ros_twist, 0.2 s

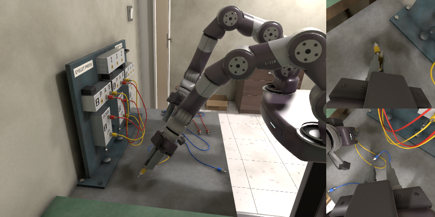R 529 -72 138, 41 49 -77, 75 -66 -1, 29. L 575 133 58, 52 36 -77, 60 -80 3, 13. Base. Camera 430 777 592, 13 -90 -42, -99 -14 0

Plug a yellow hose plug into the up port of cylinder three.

right_twist: {linear: {x: 0.007, y: 0.058, z: -0.019}, angular: {x: 0.00, y: 0.00, z: 0.00}}
right_gripper: {position: 0.029}
left_twist: {linear: {x: 0.039, y: -0.054, z: 0.251}, angular: {x: -0.68, y: -0.23, z: -0.29}}
left_gripper: {position: 0.000}
cmd_vel: {linear: {x: 0.000, y: 0.000}, angular: {z: 0.00}}
